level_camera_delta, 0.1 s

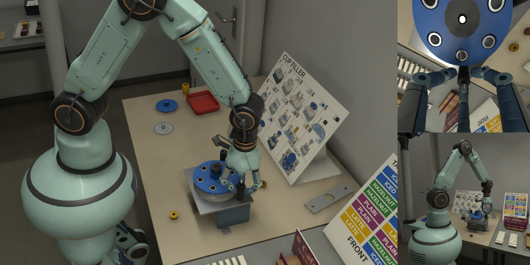R 104 776 737, -1 100 0, 94 0 33, 28, tips 0 -22 146, 19 11 146, -19 11 146. Base. Camera 1727, -1 62 78, 100 2 0

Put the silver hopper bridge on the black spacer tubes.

R500500500500500500502t500499500i501501501m500500500 B500500500
